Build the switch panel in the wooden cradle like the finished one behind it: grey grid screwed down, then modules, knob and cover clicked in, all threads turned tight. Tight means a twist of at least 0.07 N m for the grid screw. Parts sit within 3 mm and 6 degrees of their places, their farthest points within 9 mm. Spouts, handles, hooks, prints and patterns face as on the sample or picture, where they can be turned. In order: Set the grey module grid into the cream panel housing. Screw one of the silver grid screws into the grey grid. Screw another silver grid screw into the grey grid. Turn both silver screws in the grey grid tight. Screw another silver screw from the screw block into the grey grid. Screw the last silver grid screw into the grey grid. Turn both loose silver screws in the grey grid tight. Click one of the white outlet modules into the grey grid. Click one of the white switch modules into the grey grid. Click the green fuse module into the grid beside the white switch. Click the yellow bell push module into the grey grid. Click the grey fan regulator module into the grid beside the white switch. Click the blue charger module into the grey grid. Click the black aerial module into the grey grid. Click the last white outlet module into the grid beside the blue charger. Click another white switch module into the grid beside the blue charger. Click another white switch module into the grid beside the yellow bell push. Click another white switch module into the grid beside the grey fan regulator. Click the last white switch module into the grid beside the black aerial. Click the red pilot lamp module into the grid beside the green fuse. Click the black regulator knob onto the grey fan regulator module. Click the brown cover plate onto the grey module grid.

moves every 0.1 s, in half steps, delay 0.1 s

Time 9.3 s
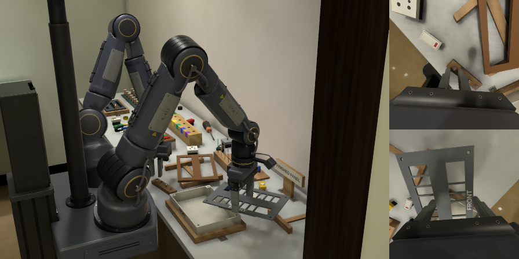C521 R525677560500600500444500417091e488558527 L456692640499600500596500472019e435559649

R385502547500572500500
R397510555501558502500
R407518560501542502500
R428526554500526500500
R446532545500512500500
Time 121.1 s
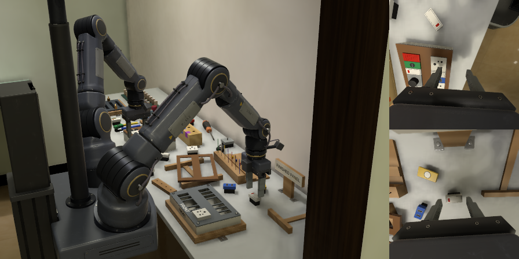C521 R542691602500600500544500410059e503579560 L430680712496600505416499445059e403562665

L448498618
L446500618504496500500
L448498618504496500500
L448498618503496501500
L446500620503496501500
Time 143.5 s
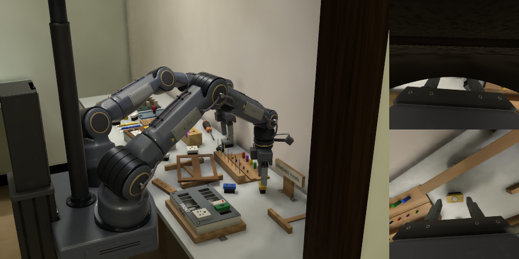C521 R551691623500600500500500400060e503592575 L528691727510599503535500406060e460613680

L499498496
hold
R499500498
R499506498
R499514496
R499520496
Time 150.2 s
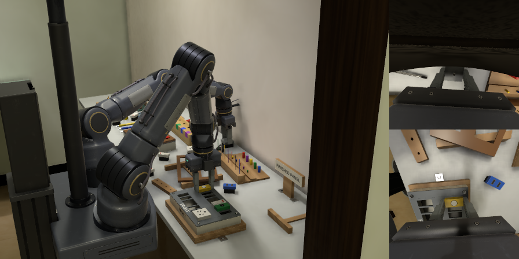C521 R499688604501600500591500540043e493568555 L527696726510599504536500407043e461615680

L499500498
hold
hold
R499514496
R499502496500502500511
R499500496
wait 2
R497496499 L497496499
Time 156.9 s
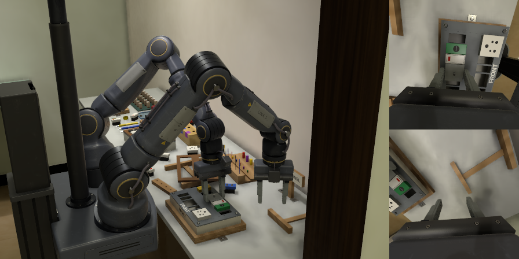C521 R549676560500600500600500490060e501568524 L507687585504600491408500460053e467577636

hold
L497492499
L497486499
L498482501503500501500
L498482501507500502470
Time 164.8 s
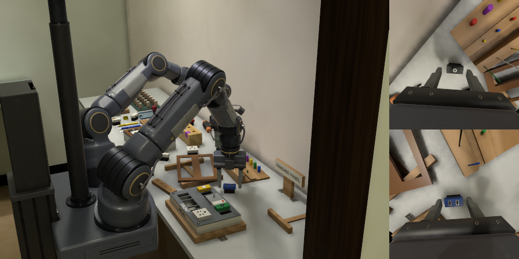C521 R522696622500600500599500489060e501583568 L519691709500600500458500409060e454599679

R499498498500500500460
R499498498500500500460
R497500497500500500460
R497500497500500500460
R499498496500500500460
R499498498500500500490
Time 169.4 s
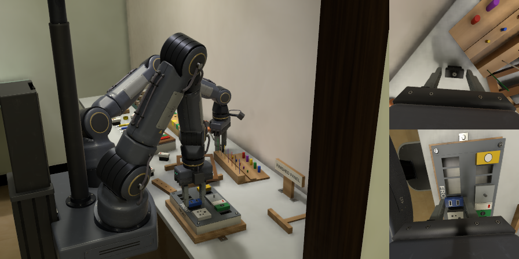C521 R491685575500600500591501540043e487559536 L519696709500600500458500409060e455602680

hold
hold
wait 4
L499496496
hold
hold
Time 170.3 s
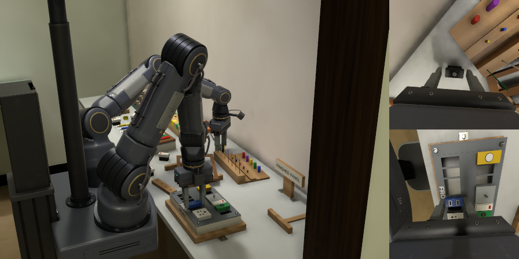C521 R491686575500600500591500541043e487559537 L519696709500600500458500409060e455602680

hold
R499508498 L499498498500500500460
R499514498 L499498498500500500460
R499518498 L499498498500500500460
R499524498 L499498498500500500460
R499524498 L499498498500500500460
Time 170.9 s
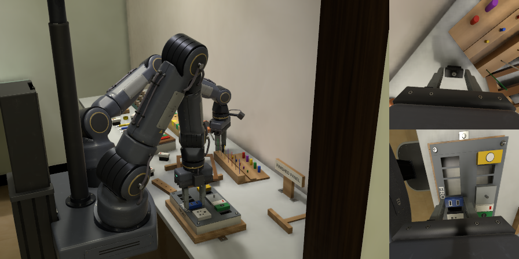C521 R491687575500600500591500540043e488560538 L519696708500600500458500409044e455602680

R499524498 L499500498500500500490
R499526498 L499500498500500500490
R499528498 L500498500500500500490
hold
hold
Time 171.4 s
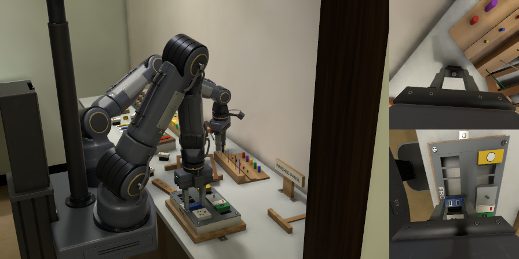C521 R491687575500600500591500540043e489560538 L519696708500600500458500409043e455602680

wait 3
R499514498
R499504498500500500511
R499500498
hold
hold
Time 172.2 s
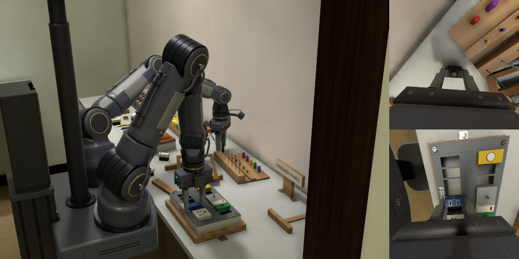C521 R491687575500600500591500540043e488560538 L519696709500600500458500409043e455602680

hold
hold
R499498498
R499488498 L499486496
R499474498 L499470496500502500500
R508454493 L499440496502506499500e487476499
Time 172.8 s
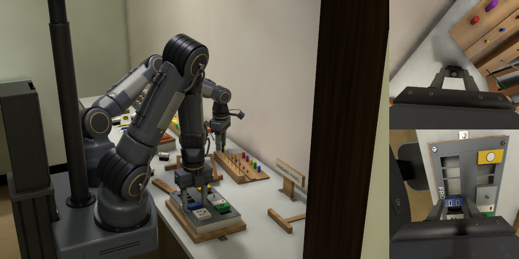C521 R491687575500600500591500540054e488559537 L519695709500600500458500409043e455601680

R522442490 L499416496500512500500
R547448478 L497398491500514500500
R571462472 L494396483500514500500
R574484468 L488424462500514500500
R564500472 L481456443500514500500
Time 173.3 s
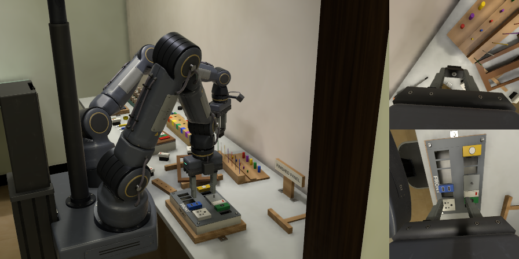C521 R501675571500600500591500540054e484557523 L518674707500600500449500414043e449591677

R542510480 L472482419500514500500
R522514490499500498500 L464492396500516500500
R507510495 L459498383498516501500
R501504497 L458498381498518501500
L459500379500518500500
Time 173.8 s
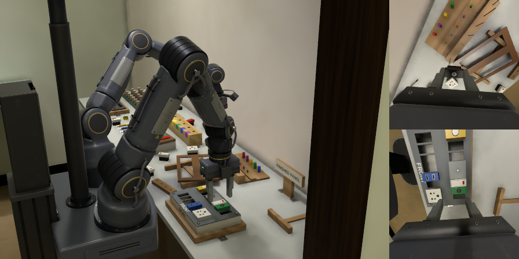C521 R511676567500600500591500541054e487558522 L511668685501600500438501422043e441576671

L459498379500518500500
L459500379499518503500
L459500383499518503500
L459500379500518500500
L457498379500518500500
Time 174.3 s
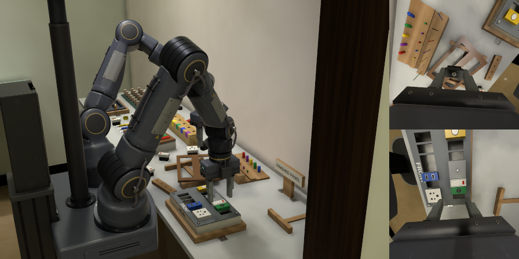C521 R511676567500600500591500540054e487559522 L501668653500600500426500433043e436567662

L457498379498518501500
L461498382498518501500
L460502380500518500500
L460506380500518500500
L460512385500518500500e536500465
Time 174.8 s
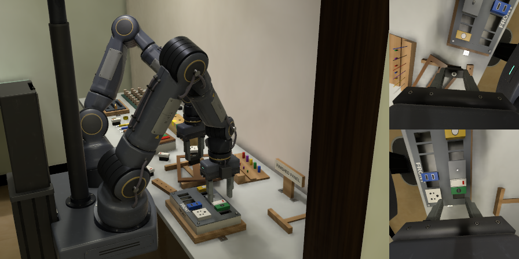C521 R511676567500600500591500540054e487559522 L491668621500600501416500446043e437562653

L462520392498516501500e544506463
L470534413498514501500
L478544442498512501500
L487540471
R498498501 L494530489499504498500
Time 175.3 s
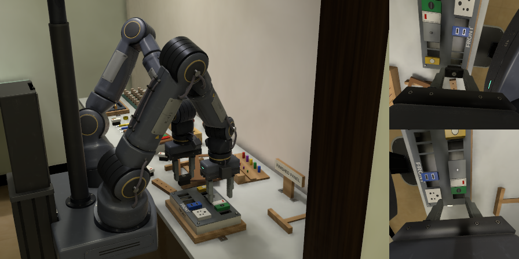C521 R511677567500600500591500540054e487559522 L483675597500600500409500458043e448563642

L498514501
L499504503500500500500
hold
hold
hold
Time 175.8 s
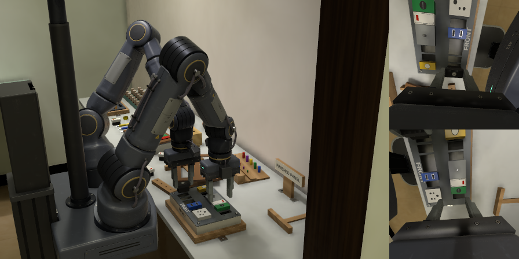C521 R511676567500600500591500540054e487558522 L482679595500600500409500460043e451565641

hold
L498500501
R496498501
hold
L498500501
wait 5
L499502498
L499508498
L497512499
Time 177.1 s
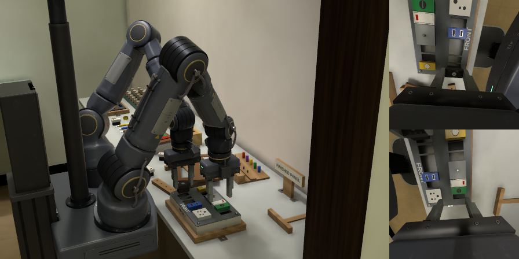C521 R511676567500600500591500540054e487558522 L482680595500600500408500460043e452565641

L497516499
L498518501
L498518501
L497514499
L498514501
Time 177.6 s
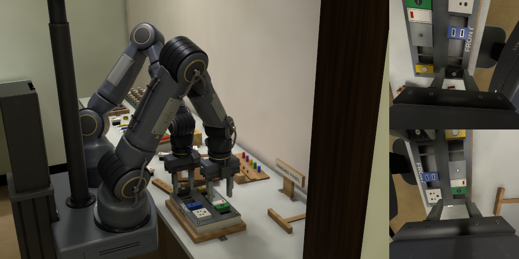C521 R511676567500600500591500540054e487558522 L482684595500600500409500460043e455567639

hold
R500500500
hold
hold
L498510501
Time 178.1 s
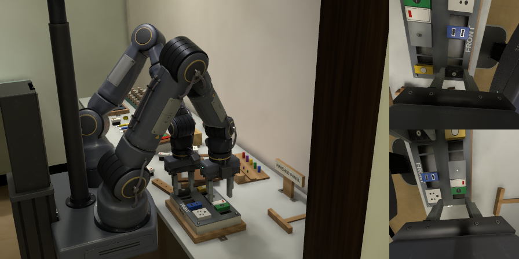C521 R511676568500600500591500540054e488559522 L482686595500600500408500460043e456567639

L498516501
L498520501
L498524501
L498528501
L498530501
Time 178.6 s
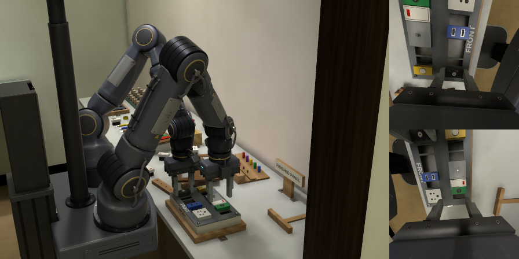C521 R511676568500600500591500540054e488558522 L482687595500600500409500460043e457568638

L498526501
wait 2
L498514501
L498504501500500500511
L498502501
hold
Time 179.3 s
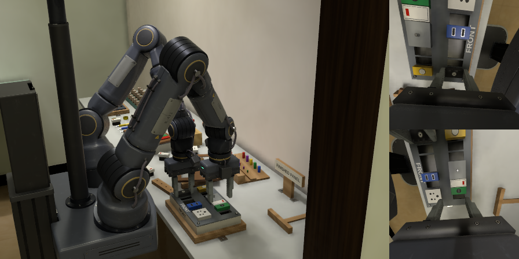C521 R511677568500600500591500540054e488559522 L482687595500600500409500460043e457568638

hold
hold
hold
R497498499 L497496499
R500492496 L497484499500498500500
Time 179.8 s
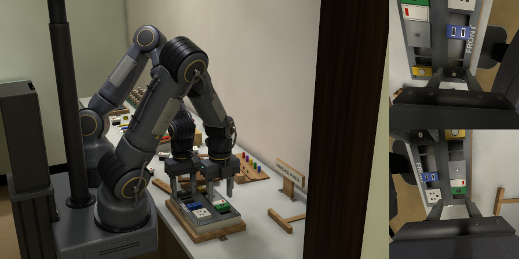C521 R511676567500600500591500540054e487558522 L482688595500600500409500460054e457568638

R503488486 L500472504500496500500
R512486468 L501466532500488500500
R518492451 L502470563500478500506
R521500447 L505480594500468500500
R521506452 L507490617500462500500
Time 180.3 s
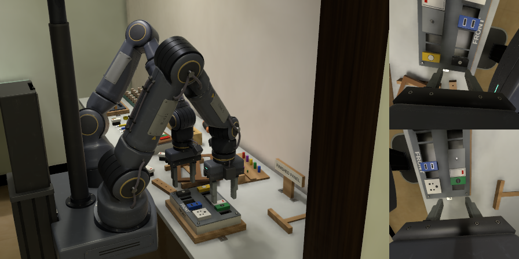C521 R514674560500600500591500540054e485558517 L483681604500600500414500449055e450565643

R513510467 L507498629500458500500
R505510485 L507500629500458500500
R500508494 L508500631502460499500
L507498629502460499500
L507498628502460499500
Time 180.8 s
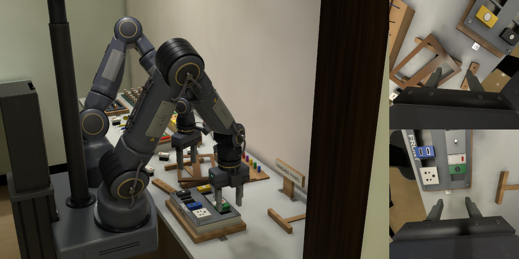C521 R517677554500600500591500541054e485558514 L485680638500600500438500421060e437564657

L506498632500458500500
L506500632500458500500
L507500629502458499500
L508500631502458499500e495526538
L509502629502460499500
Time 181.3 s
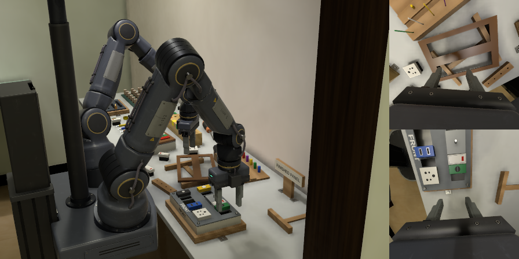C521 R517676554500600500591500540054e485558514 L487680673500600500472500404060e431567665

L507510628502460499500
L506518621500460500500
L506530596500466500500
L504540573502472499500
L503538537502482499500
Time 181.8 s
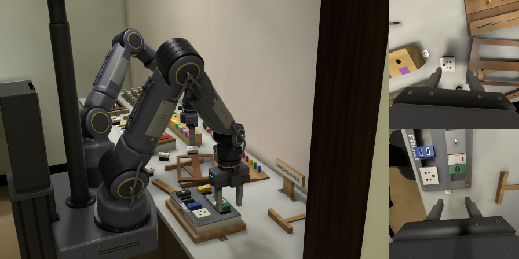C521 R517676554500600500591500540054e485558514 L489685703500600499506499400060e433576675

L500530513502492499500
L499516498
hold
hold
hold
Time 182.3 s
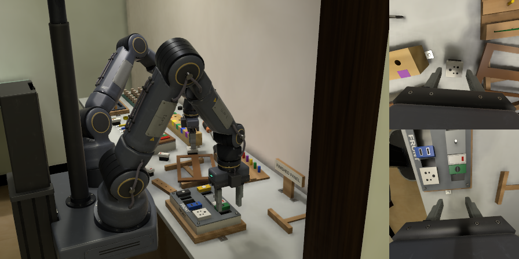C521 R517676554500600500591500540054e485558514 L489691706500600500512500401060e436581678

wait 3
R499498498 L499498498
hold
hold
R499500498 L499498498
hold
L499502498
L497512499500498500500
L497518499
L498518501
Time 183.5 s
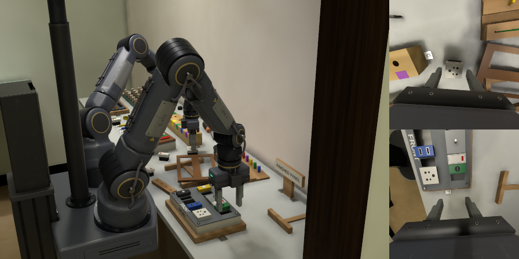C521 R517676554500600500591500540054e485558514 L489693706500600500512500401060e437582678

L500514500
L499510498
L499506498
hold
hold
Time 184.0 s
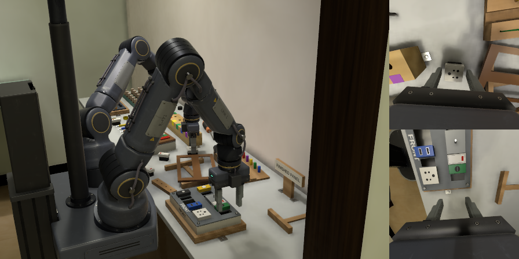C521 R517676554500600500591500540054e485558514 L489696706500600500513500401060e438584679

L497498499500500500460
L499498498500500500460
L499498498500500500460
L499498498500500500460
L497498499500500500490
L497498499500500500490
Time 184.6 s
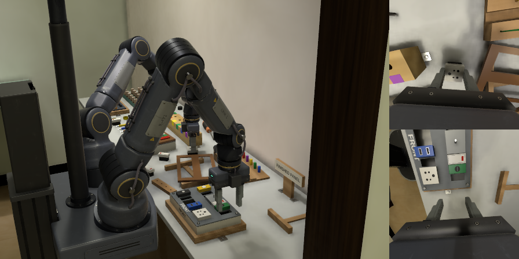C521 R517676554500600500591500540054e485558514 L489696706500600500513500401043e438584679

L499498498500500500490
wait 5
L498484501
L499464496500504500500
L499438479500514500500
L497422456500524500500
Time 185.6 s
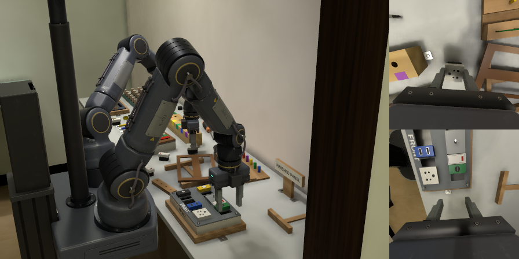C521 R517676554500600500591500540054e485558514 L489691705500600500510500401043e437582679

L498426424500530500500
L497440394500534500500
L497460375500536500500
L496472367500538500500
L498484367500538500500
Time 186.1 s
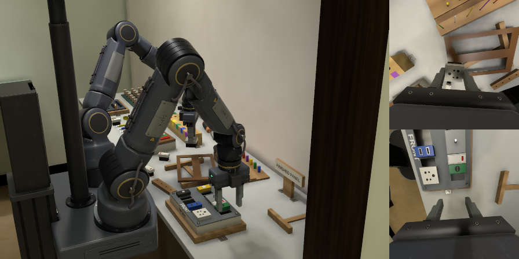C521 R517676554500600500591500540054e485558514 L489676681500600501481501402043e430568668

L497490365500538500500
L497494365498536501500
L496496369498534501500
L497498365498536501500e527496475
L497500365500538500500e535500474
